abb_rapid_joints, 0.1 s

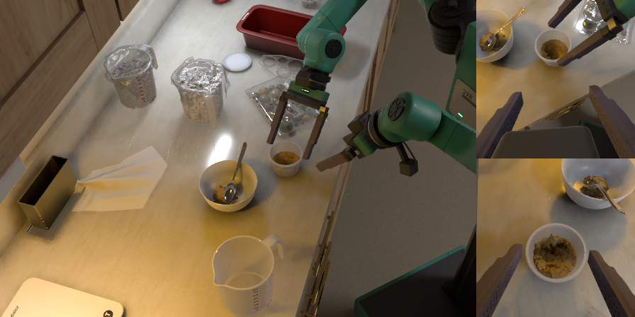R joints 69 112 -95 124 -73 27 -36, 394 -280 57, 58 33 -75, 50 -86 0, 80. L joints 117 19 -113 130 68 -38 58, 357 -156 137, 22 -56 -80, -93 -38 1, 80. Torso joints 796. Camera 812 473 990, -24 -62 -75, -90 44 -7
T_ROB_R: MoveAbsJ [68.8,111.9,-95.0,123.9,-72.6,26.7,-35.5], vmax, fine, tool0;
T_ROB_R: g_MoveTo 79.5;
T_ROB_L: MoveAbsJ [116.6,19.3,-112.5,130.1,68.0,-37.9,57.8], vmax, fine, tool0;
T_ROB_L: g_MoveTo 80.0;
Set_torso [795.9];

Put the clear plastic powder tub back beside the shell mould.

T_ROB_R: MoveAbsJ [67.3,108.4,-95.2,122.1,-75.2,24.4,-33.0], vmax, fine, tool0;
T_ROB_R: g_MoveTo 80.0;
T_ROB_L: MoveAbsJ [116.6,19.4,-112.5,130.2,67.9,-37.9,57.8], vmax, fine, tool0;
